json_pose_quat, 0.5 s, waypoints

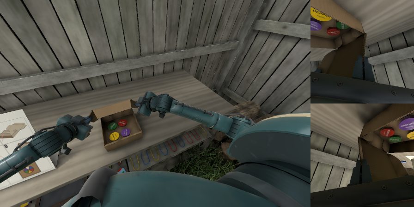R 547 -114 989, 76 38 -52, -62 65 -43, 2. L 538 123 988, 78 -35 -51, 58 70 41, 2. Base. Camera 105 -33 1406, 67 -29 -69, -39 -92 0
{"right": {"position": [0.547, -0.114, 0.989], "rotation": [0.488, -0.416, 0.767, -0.018], "gripper": 0.002}, "left": {"position": [0.538, 0.123, 0.988], "rotation": [0.493, 0.387, 0.779, 0.019], "gripper": 0.002}, "base": [0.000, 0.000, 0.000]}

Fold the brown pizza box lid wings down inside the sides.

{"right": {"position": [0.523, -0.091, 0.975], "rotation": [0.558, -0.074, 0.827, -0.004], "gripper": 0.000}, "left": {"position": [0.516, 0.100, 0.976], "rotation": [0.559, 0.043, 0.828, 0.003], "gripper": 0.000}}
